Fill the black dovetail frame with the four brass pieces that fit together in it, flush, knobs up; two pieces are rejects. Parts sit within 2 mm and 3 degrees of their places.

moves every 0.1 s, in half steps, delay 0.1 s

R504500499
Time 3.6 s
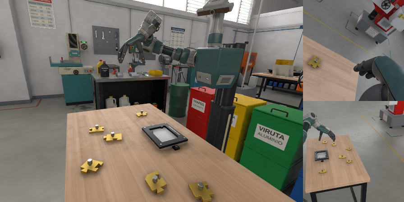C518 R477513442500600501405500469096t515488623i521606624m504606625r487607622l472604602e496487530

hold
Ri501500500r500489501l500498501
R502498498i502500500m501500500r500458494l502476507
Ri502500500m502500500r502437467l506446496
Rm502500500r503450448l507439468
Rl505462455
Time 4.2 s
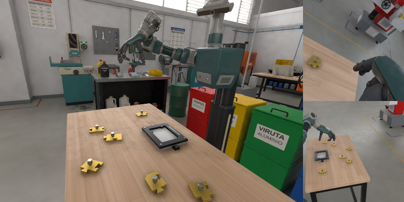C518 R477513442500600501405500469096t515488623i523605624m505606625r488550602l476562605e496487530

Rl501489465
Rl500500486
Rr500500495l501500495
Rl501501497 B500503505
Rr500501497l500501497 B499511516
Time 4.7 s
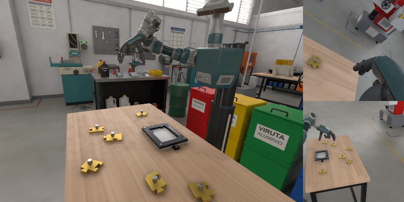C518 R477513442500600501405500469096t515488623i523606624m506606625r490540568l479538562e496487530

Rl500501499 B498523533
R507500491 B496535549
B494544561
B493549569
B493551573
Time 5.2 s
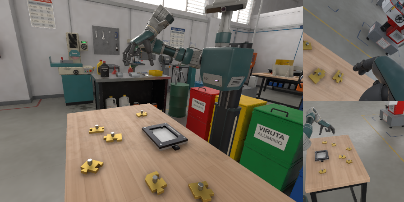C518 R488513414500600501410500457096t515488623i523606624m506606625r490540566l479539560e496487503

B493550573
B493547568
B494542560
B495534548
B497523533
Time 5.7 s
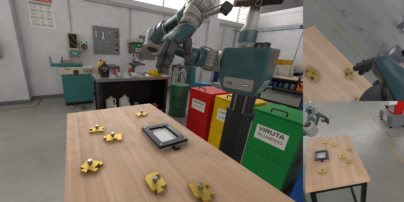C518 R524513362500600501424500435096t515488623i523606624m506606625r490540566l479539560e505487454

B499511516
hold
hold
hold
hold
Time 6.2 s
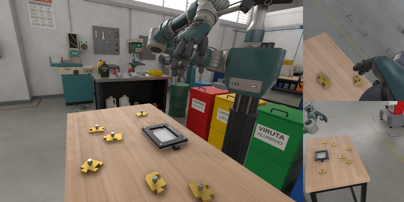C518 R529513356500600501427500432096t515488623i523606624m506606625r490540566l479539560e509487443

hold
hold
hold
hold
R489508508500506500500t500504501i500493501m500496500
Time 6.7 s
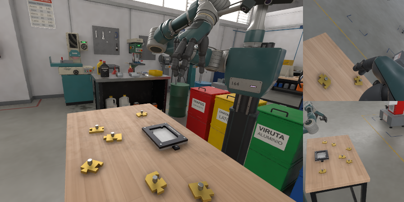C518 R530513355500600501427500431096t515488623i523606624m506606625r490540566l479539560e509487443

R472520517500512500500t500509501i500488501m500491500
R452534530500520500500t500511501i500486501m500488500
R436544539500526500500t500513500i501488500m500488500
R426550543500532500500t500511500i501496500m500488500
R426552543500532500500t500505500i500496500m500495500
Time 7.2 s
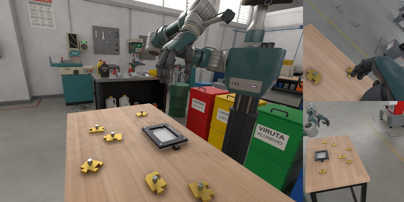C518 R518521362500600501417501444073t515502624i524588626m506592625r490540566l479539560e507491449

R426552543500532502500t500502500i499500500m501500500
R426552543500532502500t500506500i500497500m500499500r500500499l500500499
R424554545500532500500t500502500i500499500m500497500
R424554545500532500500t500505500i500498500
R424556545500532500500t500499500i500500499
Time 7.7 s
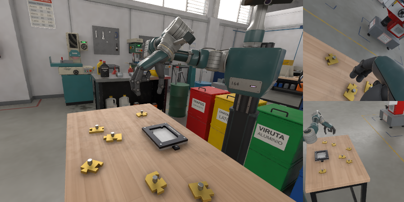C518 R498535374501600500405501470063t515509624i524586626m506587625r490540566l479539559e505499461

R424554543500532502500i500500499
R426556543500532502500i500501500
R426558543500532502500
R424558545500532500500
R424558545500532500500
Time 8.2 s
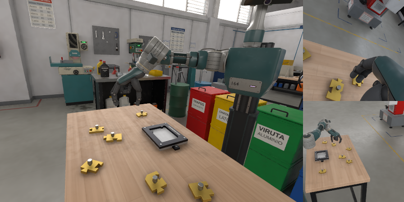C518 R479549384500600500400500495063t515508624i524586625m506586625r490540566l479539559e505506469

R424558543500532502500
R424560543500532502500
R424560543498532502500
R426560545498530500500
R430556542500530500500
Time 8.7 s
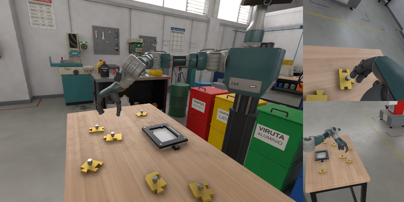C518 R457566397500600500404500527063t515508624i524586625m506586625r490540566l479539559e505512471

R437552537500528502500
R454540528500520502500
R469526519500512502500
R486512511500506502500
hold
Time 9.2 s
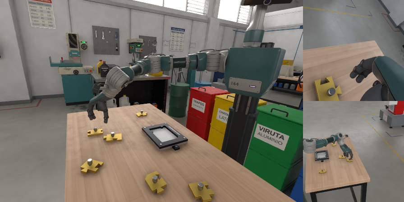C518 R443577405500600500410500544063t515508624i524586625m506586625r490540566l479539559e505517468

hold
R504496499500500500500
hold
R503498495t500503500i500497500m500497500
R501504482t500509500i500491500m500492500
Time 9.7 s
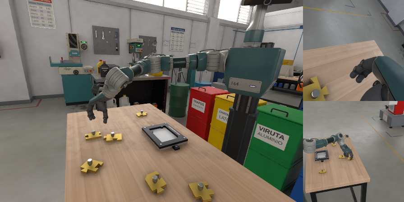C518 R443577405500600500410500545063t515508624i524586625m506586625r490540566l479539559e505517468

R501508467t500512500i500488500m500488500
R500510462t500511500i500488500m500488500
R500510465t500510500i500488500m500489500
R501510469t500508500i500495500m500495500
R502510473t500502500i500496500m500496500
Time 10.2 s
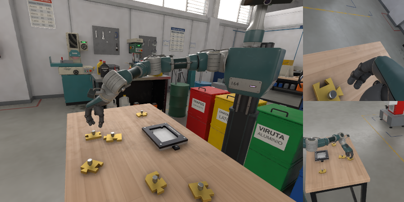C518 R442580397500600500410500544031t515523624i524569625m506569625r490540566l479539559e505518460

R500510474t500499500i500499500m500499500
R500510476t500503499i500496499m500496499
R501516484t500502500i500499500m500499500
R503520493t500504499i500498499m500498499
R502520502t500508498i500496499m500496499r500500498l500500498
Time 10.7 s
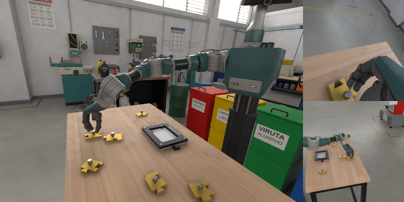C518 R442584391500600500410500544024t515527624i524566625m506566625r490540566l479539559e506520453

R502514502t499500500i500501500m500501500r500500501l500500501
Rr500500501l500500501
R504500499i500503501
Rt500498501
hold
R502498500500502500500
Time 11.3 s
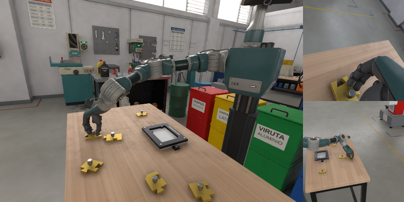C518 R442586391500600500410500544025t515527624i524567625m506567625r490540566l479539560e506522452

hold
Rt500506500i500495500m500496500
hold
Rt500506500i500495500m500496500
Rt500506500i500495500m500496500
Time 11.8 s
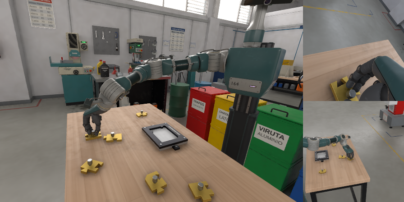C518 R441586391500600500411500545017t515531625i524563625m506563625r490540566l479539560e506522452

Rt500505500i500495500m500496500
R504500501t500502499i500495500m500495500
Rt500500499i500494500m500495500
Ri500499499m500495500
Rm500495500
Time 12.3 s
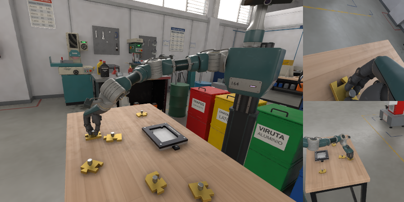C518 R441586391500600500411500545009t515533625i524557626m506557625r490540566l479539560e506522452

Rt501506499i499497499m500500499
Rt501511497i499493499m500498498r500500498l500500498
Rt502516495i498490498m500496497r500500497l501500497
R502496500t501514496i498492497
R502492500t501515496i498491497m499495498r500500497l501501497
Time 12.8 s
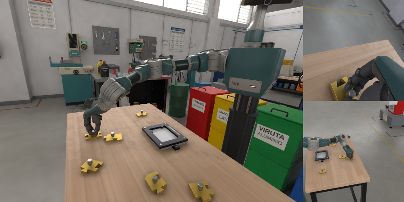C518 R442586391500600500411500545007t515534624i524556626m506556625r490540564l479539557e506522452

R502482500t501514495r500500497
R504468501l500500498
R504458501r500500497l500500498
R504452499
R502462500r500501497l500501498
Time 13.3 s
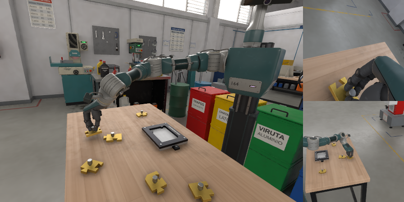C518 R442580391500600500411500545006t514535624i525556626m505556625r491540560l479540554e505519453

R504480499
hold
Rt503513496i497491496r499501498l500501498
hold
hold
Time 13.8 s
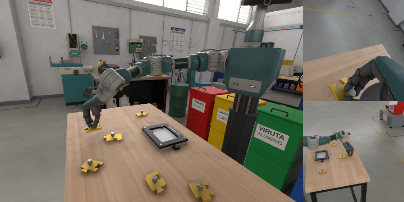C518 R442577391500600500411500545006t514535624i524556626m505556625r490541557l478541551e505517453

Rr500502499
R504494501
R506494501
hold
hold
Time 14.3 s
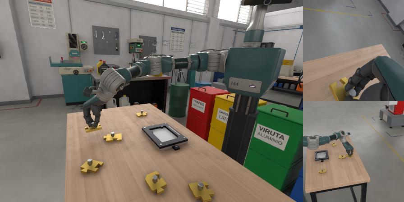C518 R442577391500600500411500545006t514535624i524556626m505556625r490543555l478542551e505517454

hold
R521496503500490500500
R542492507500478500500
R567488513500464502500
R586486516498454502500
R600488516498446502500
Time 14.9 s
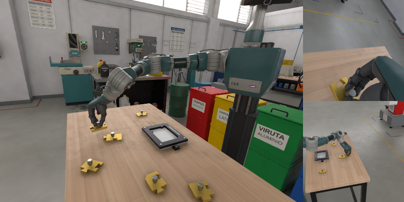C518 R447576392500600500407500536006t515535624i524556626m505556625r490543555l478542551e505516463

R602490515500444502500
R602492515500444500500
R602494515500446500500
R602496515500446500500e519490566
R602498515500444500500e521488563
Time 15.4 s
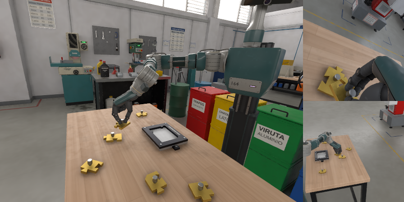C518 R475574397498600499401498484006t515535624i524556626m505555625r490543555l478542551e508515484

R602500515500444500500
R602502515498444502500
R602502515498444500500
R600506516500444500500t501513496i498490496
R594506515500448500500
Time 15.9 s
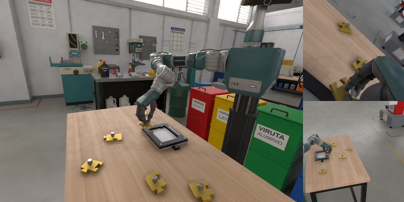C518 R501575401498600498421497439006t515535624i523556626m505555625r490543555l478542551e514513499

R585506512498454500500
R566504509498464500500
R546504506500474500500
R527512504500486500500
R516520501500494498500
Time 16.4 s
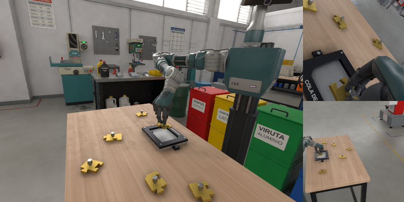C518 R519577404498600497449496414006t514535624i524556626m505555625r490543555l478542551e518513507

R508516501
hold
hold
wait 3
R500498500
hold
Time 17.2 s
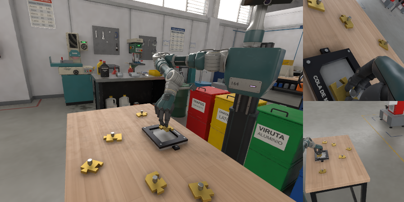C518 R521580404499600497451497413006t514535624i524556626m505555625r490543555l478542551e518514507

hold
hold
R501500506502502502500
R498502511502504502500
R500502510
R501500504
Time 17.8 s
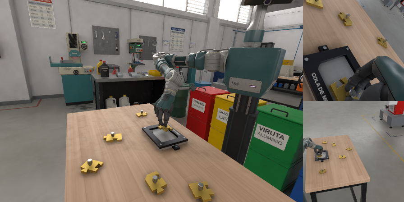C518 R520580406498600498450497414006t514535624i524556626m505555625r490543555l478542551e518514508

hold
hold
R504498499
R504500499
R504502499
R502502500
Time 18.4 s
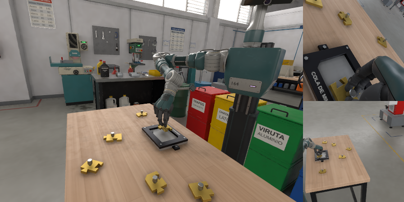C518 R520581406498600498450497414006t514535624i524556626m505555625r490543555l478542551e519514508

R502502502
R502502502
R502500500
R502500498
R504498497
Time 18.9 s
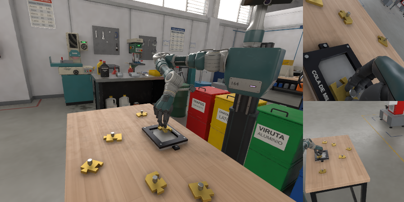C518 R520582406499600498450497414006t514535624i524556626m505555625r490543555l478542551e519514508

R506498497
R506498499
R507500503
R503504504
R502506500
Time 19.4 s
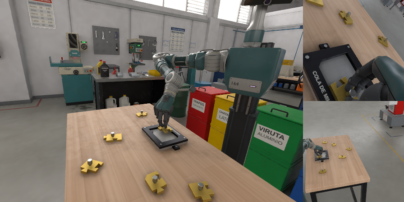C518 R520582406498600498449497414006t514535624i524556626m505555625r490543555l478542551e518514508

R502510500
R502508500t503513496
hold
hold
hold
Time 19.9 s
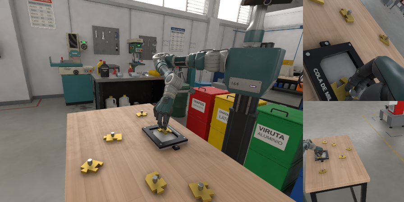C518 R520584406499600498449497414006t514535624i524556626m505555625r490543555l478542551e518515508

R504500499
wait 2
R504500499t502510497i499493498m500497499
Rt501503499i500498499m500499499
Rt500499500i500501500m500501500
Rt500499500i499501500m500501500
Rt500498500i499502500m500502500
Rt500497500i500502500m500502500
Rt501494500i500507500m500507500r500499501l500499501
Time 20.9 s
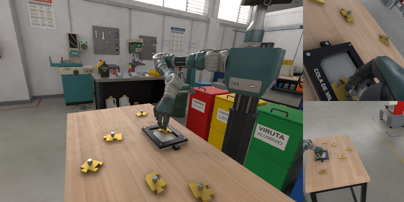C518 R520584406498600498450497414009t514533624i524558626m505557625r490543555l478542551e518515507

R502500500t501492500i500508499m500508500r500499502
Rt501492500i500505499m501506500r500498506l500499504
Rt501494501i500502500r500499504l500499504
R502498500r500498507l501499506
R502486500r500499505
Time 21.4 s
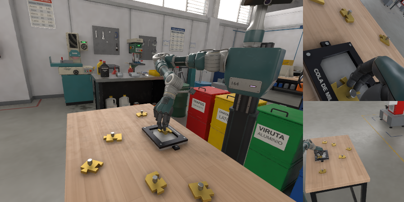C518 R520585406499600498450497414024t515526624i524565625m506566625r490541559l478540553e518515507

R502472500500500500500t501495500i500503500m500503500r500499504l501499504
R502462498t500499500l500500502
R501464492t500502500i500502500r500500501l500500501
R496476476
R490488455e475500458
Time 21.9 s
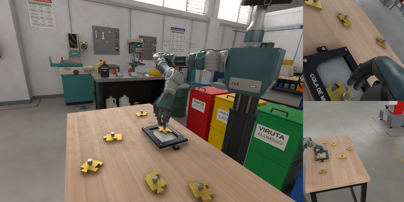C518 R520579405499600498450497414031t515522625i524568625m506568625r490540565l479539559e519513508

R484494428500498500500e462500429
R480496406502496500500
R478496394
R479496390500498500500
R480496392500498500500
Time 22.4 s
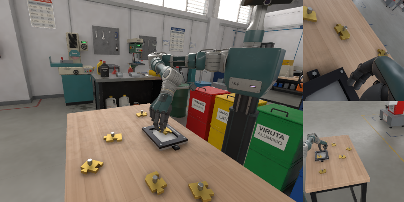C518 R516576389499600499451499413029t515525625i524568625m506569625r490540566l479539559e509514488

R480498394500498500500
R482502395500498500500
R482504395
R483506397498498500500e502502402
R485506399500496500500
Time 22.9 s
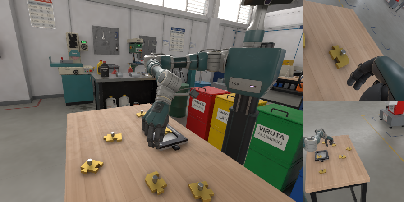C518 R510577360500600500453500412029t515525625i524568625m506569625r490540566l479539559e505516461

R486508405
R488508415
R491506437498498500500
R495504458
R499502480
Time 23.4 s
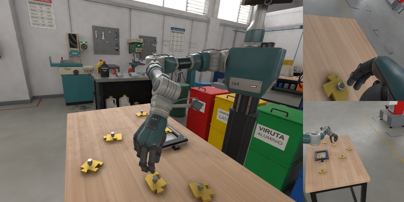C518 R505579335500600501455501411029t515525625i524568625m506569625r490540566l479539559e508517439

hold
hold
hold
hold
R506504499t500504500i500497500m500498501
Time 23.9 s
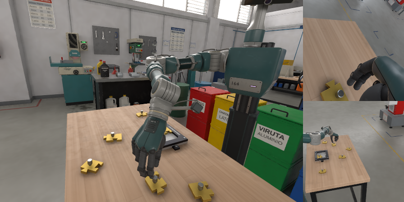C518 R505579332500600500455500411029t515525625i524568625m506569625r490540566l479539559e509517437

R512510496t500504499i500498500m500499500
R513512494t500508498i500496499m500497499r500500499l500500499
R511514494t500501500i500499500m500499500r499500500l501500500
R508518497t500504499i500497499m500497499r500500499
R506522499t500508498i499496499m500495499r500500497l500500498
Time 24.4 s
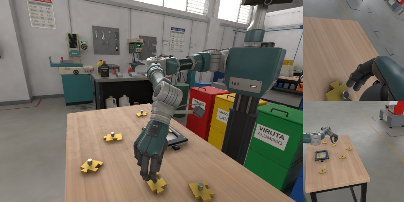C518 R506582331500600500455500411020t516531623i524565625m506566625r490540565l479539559e509519435

R504520499t500499500i500500501m500499500r500500501l500500501
R502514500t500502500i500499500m500499500r500501500l500500499
R502508500t499493502i501502501m500502501r500500502l500500501
Rt500496501l500500501
hold
